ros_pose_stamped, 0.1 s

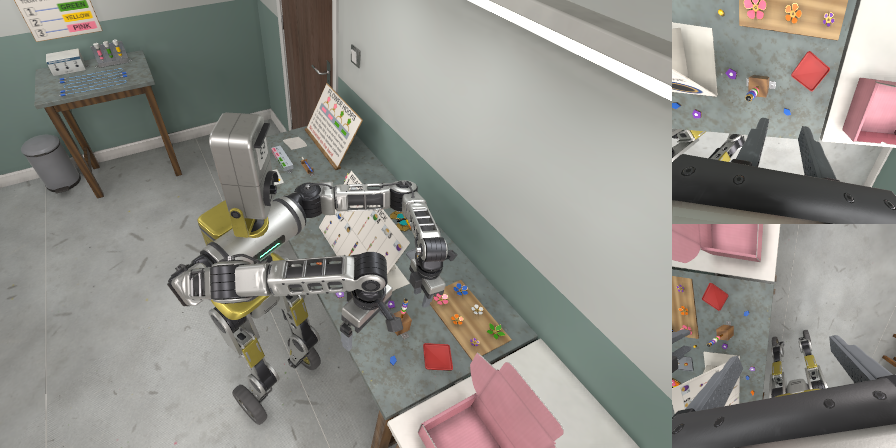R 489 -33 466, 0 0 -100, 0 -100 0, 110. L 493 237 289, 3 -2 -100, 89 -46 4, 39. Base. Camera 751 -415 1296, -46 50 -73, 73 68 0
right_pose: {position: {x: 0.4886, y: -0.0326, z: 0.4663}, orientation: {x: 1.000, y: 0.000, z: 0.000, w: 0.000}}
right_gripper: {position: 0.1100}
left_pose: {position: {x: 0.4927, y: 0.2366, z: 0.2888}, orientation: {x: 0.854, y: 0.520, z: 0.008, w: 0.016}}
left_gripper: {position: 0.0388}
base: {forward: 0.0000, left: 0.0000, turn_left: 0.000}

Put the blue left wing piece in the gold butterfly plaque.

right_pose: {position: {x: 0.4887, y: -0.0323, z: 0.4662}, orientation: {x: 1.000, y: 0.000, z: 0.000, w: 0.000}}
left_pose: {position: {x: 0.4911, y: 0.1941, z: 0.2448}, orientation: {x: 0.813, y: 0.582, z: 0.009, w: 0.011}}
base: {forward: -0.0002, left: 0.0000, turn_left: 0.000}
